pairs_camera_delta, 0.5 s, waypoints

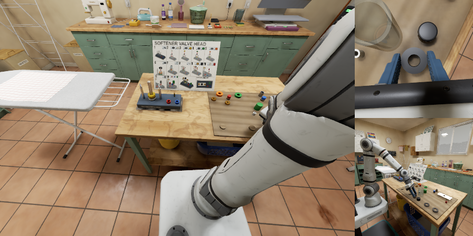R 468 39 596, 45 38 81, 44 69 -57, 43. Base. Camera 527, 0 -63 -77

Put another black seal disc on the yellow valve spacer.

position x=-173 y=-96 z=+0 rotation rx=-0.2 ry=-10.9 rz=-13.4 grip=-10 | base forward=+0 left=+0 turn_left=+0.0
